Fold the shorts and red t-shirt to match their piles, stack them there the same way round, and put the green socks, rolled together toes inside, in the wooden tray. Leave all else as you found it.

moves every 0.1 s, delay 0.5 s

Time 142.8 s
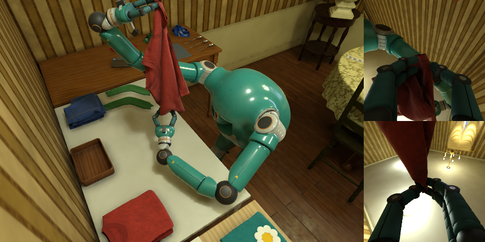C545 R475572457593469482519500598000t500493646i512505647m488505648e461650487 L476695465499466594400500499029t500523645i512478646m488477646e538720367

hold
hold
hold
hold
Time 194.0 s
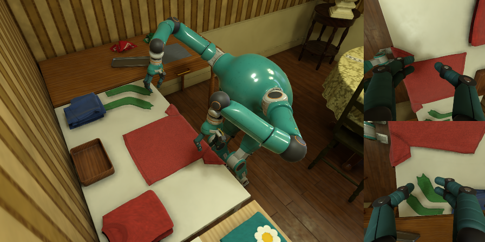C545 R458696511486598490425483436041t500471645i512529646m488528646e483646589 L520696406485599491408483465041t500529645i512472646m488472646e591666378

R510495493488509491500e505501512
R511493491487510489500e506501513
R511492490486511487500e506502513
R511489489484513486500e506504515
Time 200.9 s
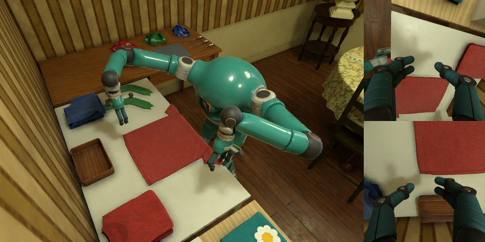C545 R421703459500600500550500414041t500471645i512529646m488528646e423660532 L530696384489599487425483436041t500529645i512472646m488472646e606666381

R502506500 L483505504499509499500
R502508500 L475507506499514499500
R502509500 L471508507499516499500e476501497
R503510500 L470509507498517499500e475497499
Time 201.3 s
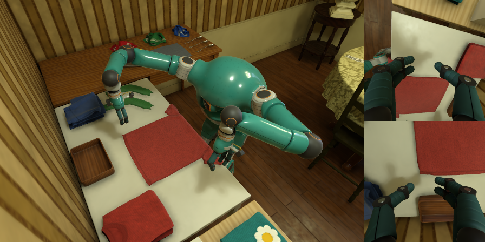C545 R421704459500600500550500414041t500471645i512529646m488528646e423660532 L530696384489599487425483436041t500529645i512472646m488472646e606666381

R504511500500499500500 L470509507498517499500e474497500
R503511500 L471509507498517499500
R503509500 L471509506498518499500
R503509500 L472510506499518499500
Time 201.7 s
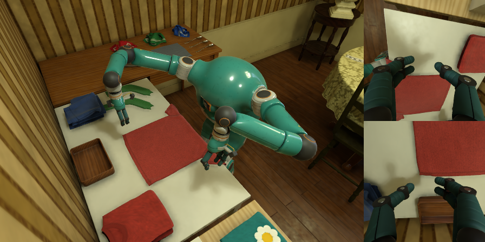C545 R422706459500600500550500414041t500471645i512529646m488528646e423661533 L522699386488599488416483449041t500529645i512472646m488472646e596667380

R502509500 L473510506499517499500
R501509500 L474510506498517499500
R502509500 L475510505498517500500
R502509500 L476510505499517500500
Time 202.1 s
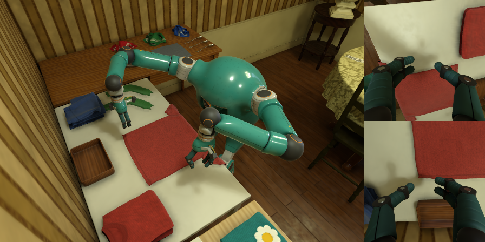C545 R423711459500600500551500414041t500471645i512529646m488528646e423662533 L509702389487598488405484473041t500529645i512472646m488472646e585667380

R502509500500499500500 L476510505499517499500
R501509500 L476511505498517499500
R500509500 L476511504498517499500
R500509500 L476512504498517499500
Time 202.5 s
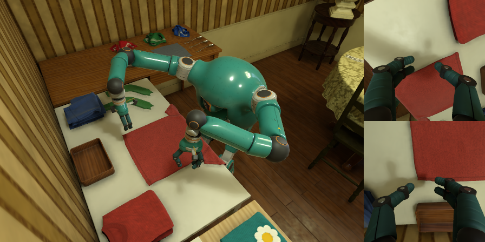C545 R424715459500600500551500414041t500471645i512529646m488528646e422663533 L497707392486598489401486499041t500529645i512472646m488472646e574670381

R501509501 L476513505497517499500
R501509501 L476513505497517499500
R500509500 L476513504497517499500
R500509500 L477514504497517499500
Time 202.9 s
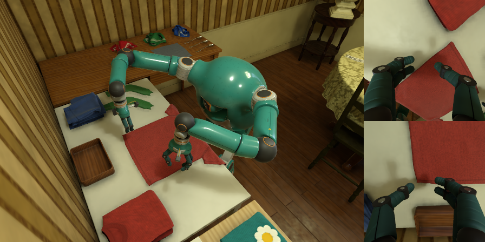C545 R425719459500600500552500414041t500471645i512529646m488528646e422665533 L487711394485598491404488524041t500529645i512472646m488472646e565673383

R501509500 L478515504497517499500
R501509501 L479515503497517499500
R500509500 L480515503498517499500
R500508500 L481515503498517499500
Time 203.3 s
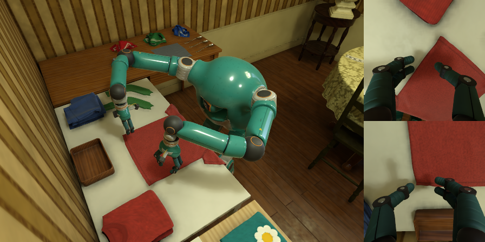C545 R425723459500600500552500414041t500471645i512529646m488528646e422666533 L476717396485599491413491549041t500529645i512472646m488472646e556675387

R500507500 L482515502497517499500
R500506500e500499502 L486512502497514499500
R500504500e500499502 L491508502498510499500
R501502500e500499502 L496504501
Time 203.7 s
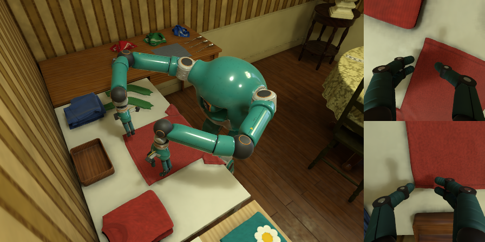C545 R425727459500600500552500414041t500471645i512529646m488528646e422668534 L467723398485598491428496570041t500529645i512472646m488472646e548678391

L499502500500501500500
hold
hold
R500504500 L500504500
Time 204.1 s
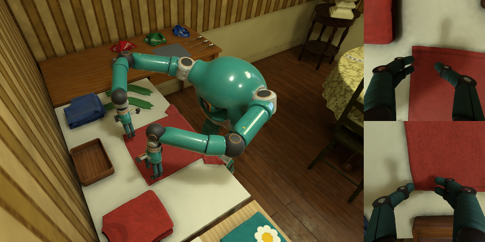C545 R425730459500600500552500414041t500471645i512529646m488528646e421668533 L460729399485598491446500584041t500529645i512472646m488472646e542680395

R500509499 L500509500
R501511499 L500512500
R501511499 L500512500
R501511499 L500512500
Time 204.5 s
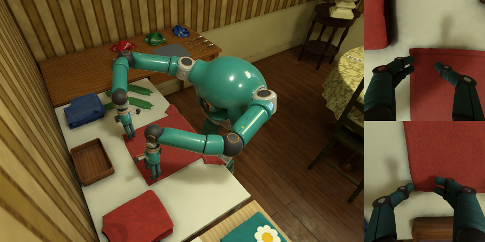C545 R425730459500600500552500414041t500471645i512529646m488528646e421668533 L459730399485598491448500585041t500529645i512472646m488472646e542680395

R500510500 L500510500
R500506500 L500506500
Rt500504499i500498500m500497500
R500503500500500500500t500507499i500495500m500495500 Lt500498500i500501500m500501500
